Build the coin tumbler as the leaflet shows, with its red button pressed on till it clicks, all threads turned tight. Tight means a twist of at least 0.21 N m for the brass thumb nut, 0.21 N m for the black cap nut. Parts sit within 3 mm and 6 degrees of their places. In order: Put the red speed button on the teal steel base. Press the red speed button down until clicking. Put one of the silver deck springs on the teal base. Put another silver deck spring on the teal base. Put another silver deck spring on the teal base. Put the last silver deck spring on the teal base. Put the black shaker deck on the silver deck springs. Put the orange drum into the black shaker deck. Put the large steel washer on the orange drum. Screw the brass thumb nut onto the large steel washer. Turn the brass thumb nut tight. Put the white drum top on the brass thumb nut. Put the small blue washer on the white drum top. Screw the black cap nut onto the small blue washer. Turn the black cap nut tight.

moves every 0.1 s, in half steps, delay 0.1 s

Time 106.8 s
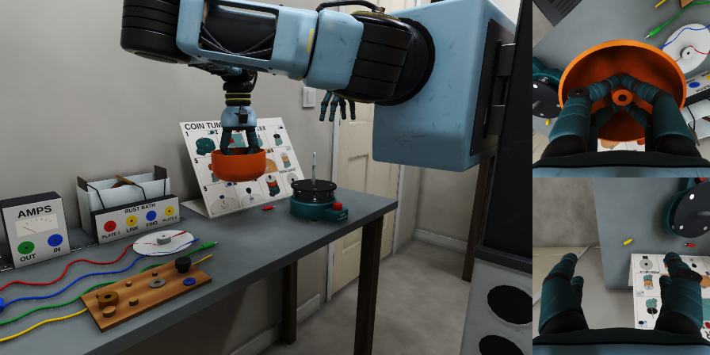C514 R561512520500600500428500430112t519434631i519566631m481566631r481434631e634475505 L488534440500600500401500483000t520507630i519492631m481495629r481507631e466473367

L608458566500530498500m500498501
L608458566500530498500i500501500
L606458565502530498500m500498501r500499500
L606458565502528500500m500498501r500500501
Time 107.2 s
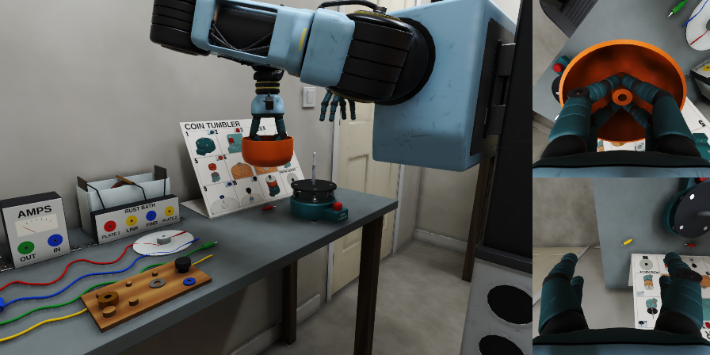C514 R561512520500600500428500430112t519434631i519566631m481566631r481434631e634475505 L505527451500600500400500500000t520508630i519492631m481494630r481508630e471468383

L607458563502528500500i500500499
L607458563502528500500r500500499
L607458563502528498500r500499499
L607460563500528498500t499501500m500499500
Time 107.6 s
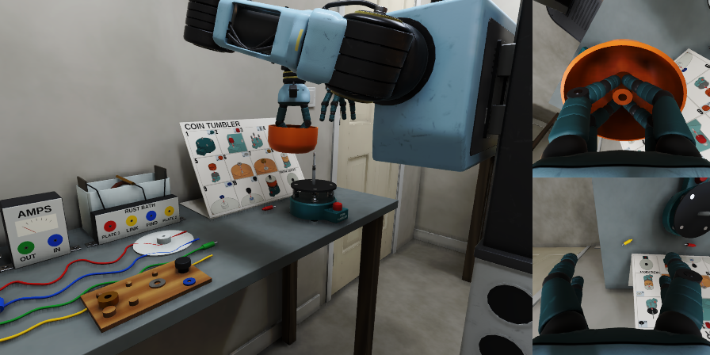C514 R561512520500600500428500430112t519434631i519566631m481566631r481434631e634475505 L522520462499600500401500516001t520508630i519491631m481493630r481509631e481465398

L588480553500524498500
L560512534502518498500
L529530515t499500500i500501500r500498499
L510528502t499498500i500504499m500503499r500496499
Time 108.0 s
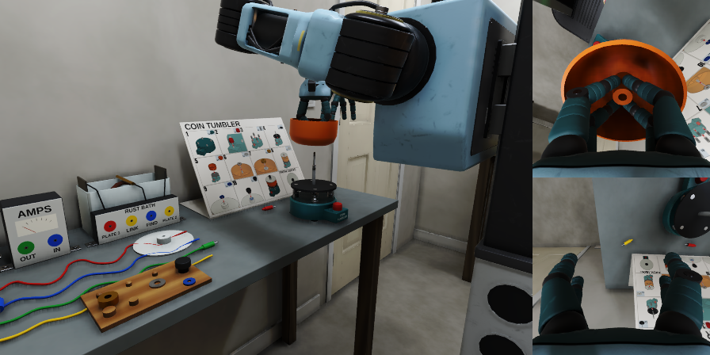C514 R561512520500600500428500430112t519434631i519566631m481566631r481434631e634475505 L534520470500600500404500527001t520509630i519491630m481492630r481509631e490465407

Lt499497499i500505498m500504498r500494497
Lr500495498
Lt499499499i500503499m500502499r500496498
L500498498t499500500i500502499m500501500r500498499
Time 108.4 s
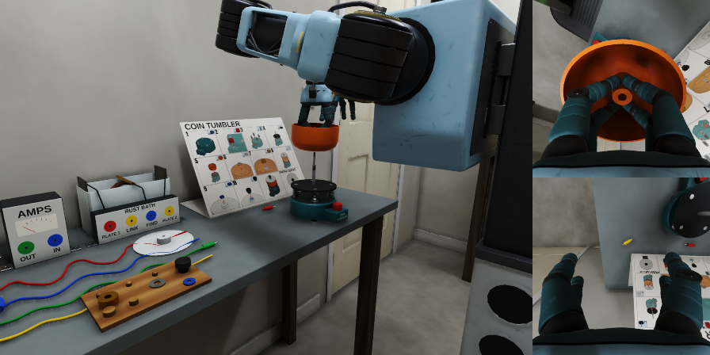C514 R561512520500600500428500430112t519434631i519566631m481566631r481434631e634475505 L534522470500600500404500528000t520508630i519492630m481493630r481508631e490466407

Lm500500501
hold
Li500501500
Lt499500500r500499500
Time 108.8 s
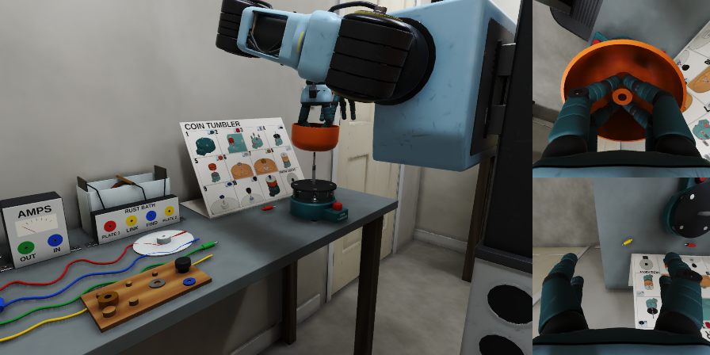C514 R561512520500600500428500430112t519434631i519566631m481566631r481434631e634475505 L534522470500600500404500528000t519508630i519492630m481493631r481509631e490466407

hold
Li500501500m500499500
hold
hold
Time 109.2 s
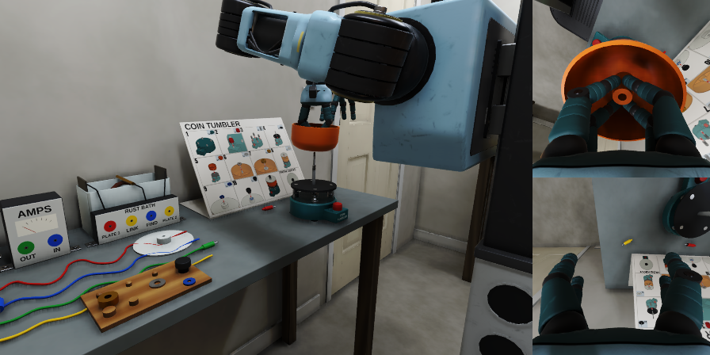C514 R561512520500600500428500430112t519434631i519566631m481566631r481434631e634475505 L534522470500600500404500528001t519509631i519492631m481493631r481509631e490466407

L499498496
L497498493
Li500500499
Lr500499500
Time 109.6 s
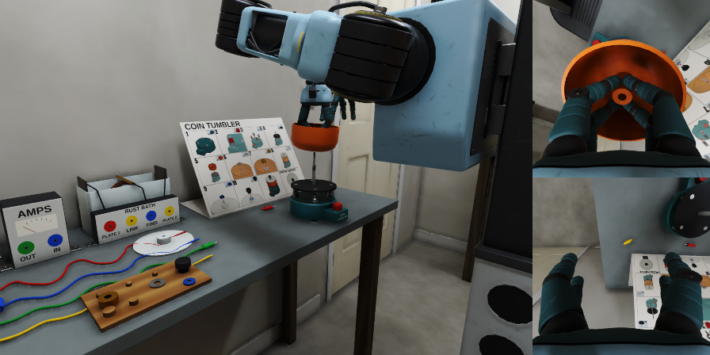C514 R561512520500600500428500430112t519434631i519566631m481566631r481434631e634475505 L534522470500600501404500527001t519509631i519492631m481492631r481509631e489466407

hold
Lt499501500
hold
hold
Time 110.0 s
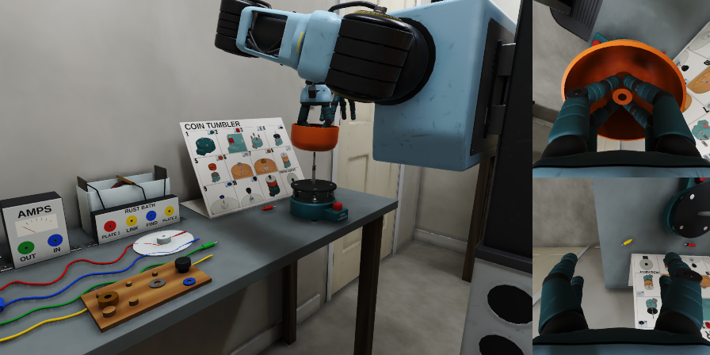C514 R561512520500600500428500430112t519434631i519566631m481566631r481434631e634475505 L534522470500600501404500527002t519509631i519491630m481492631r481509632e489466407

L500500498499500496500r500499499
L500502498496500491500t499499500i500502500m500501499r500498498
L500502498496500489500t499498500i500503500m500502499r500497498
L500502498496500489500i500504499m500503498r500496498
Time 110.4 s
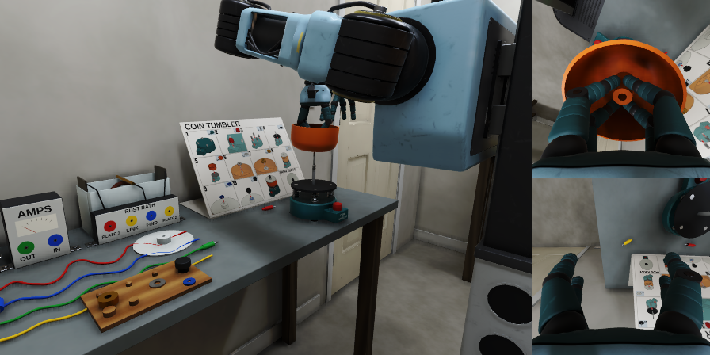C514 R561512520500600500428500430112t519434631i519566631m481566631r481434631e634475505 L534522470504600499404504527001t519509631i519492631m481492630r481509631e489467407

L502504498498500491500t499498499m500503499
L500506498i500502499m500501499r500497499
L500508498t499499499r500498499
Lt499500500i500501500m500499500
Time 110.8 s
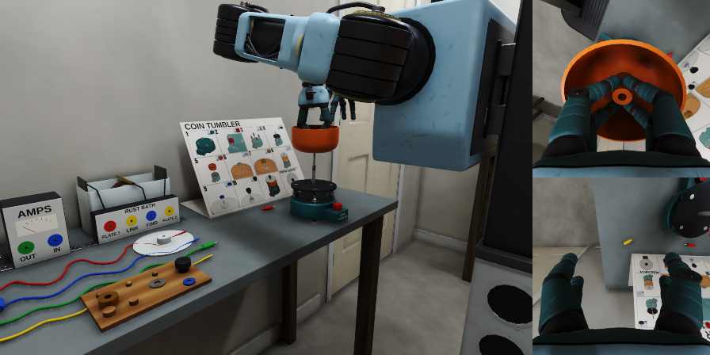C514 R561512520500600500428500430112t519434631i519566631m481566631r481434631e634475505 L534523470508600498404508527000t519509630i519492631m481493630r481509631e488469407

L501508496
L501508496t499499500i500502499m500502500r500497499
L501512496i500503499r500496499
L501512496r500497499
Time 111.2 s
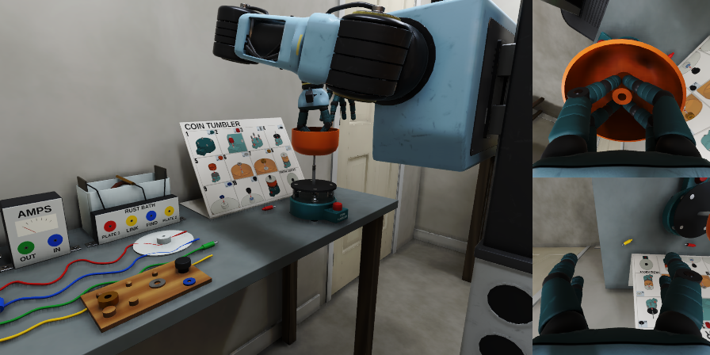C514 R561512520500600500428500430112t519434631i519566631m481566631r481434631e634475505 L534525470508600498404508527001t519509631i519492631m481493630r481509631e488470407

Li500501499m500501500
Lm500500499r500498499
L498500498t499500500m500499500r500499499
hold
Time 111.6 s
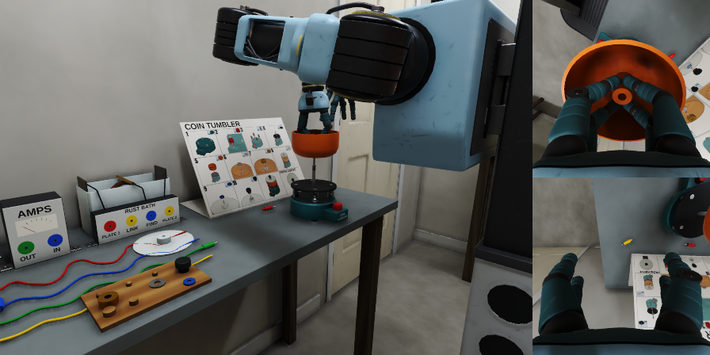C514 R561512520500600500428500430112t519434631i519566631m481566631r481434631e634475505 L534526470508600498404508527001t519509631i519492630m481493630r481509631e488470407

Li500501500
Lr500499500
L501506496
L501522496
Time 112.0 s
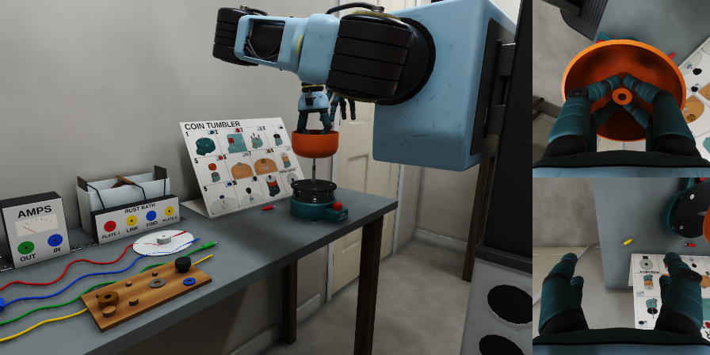C514 R561512520500600500428500430112t519434631i519566631m481566631r481434631e634475505 L534527470508600498404508527001t519509631i519492631m481492630r481509631e488470407

L501538496
L499550496
L499558496i500501500
L499560496i500500499
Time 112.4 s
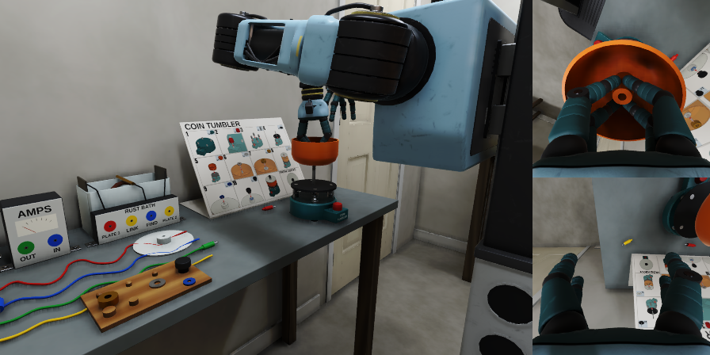C514 R561512520500600500428500430112t519434631i519566631m481566631r481434631e634475505 L534534470508600498404508527001t519509631i519492631m481492630r481509631e488474408

L501562496i500500499
L500558498i500500499
L500552498i500500501
L500542498i500500501
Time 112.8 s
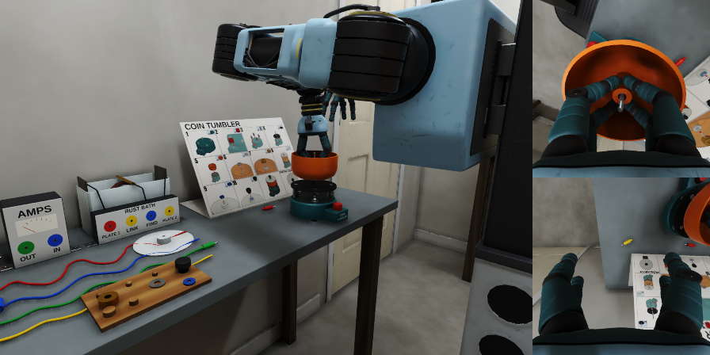C514 R561512520500600500428500430112t519434631i519566631m481566631r481434631e634475505 L534544470508600498404508527002t519509631i519491630m481492630r481509631e487478408

L501530496
L501516496
hold
hold
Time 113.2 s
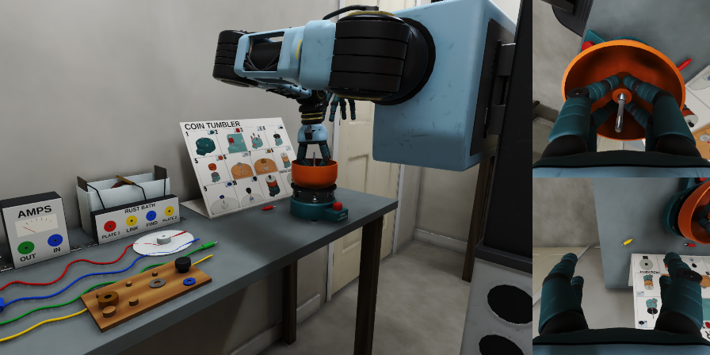C514 R561512520500600500428500430112t519434631i519566631m481566631r481434631e634475505 L535548470508600498404508527002t519509631i519491631m481492630r481509631e488480409

hold
Lt500503500i500498500m500497501r500502500
Lt500507500i500493500m500492501r500507500
Lt500510500i500489500m500489501r500510500
L498500498t499510500m500490500r500511500
Lt499508500r500509500
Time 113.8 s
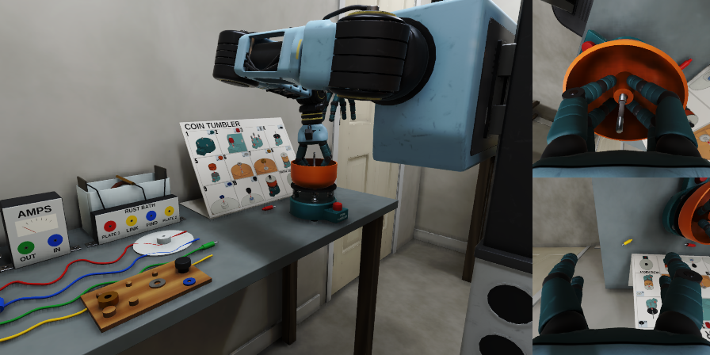C514 R561512520500600500428500430112t519434631i519566631m481566631r481434631e634475505 L534548470508600498404508527019t519518631i519483631m481483631r481517631e488480409

Lt500503500r500504500
Lr500501500
Lt500499500
Lr500499500
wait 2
L501480496
L501460496
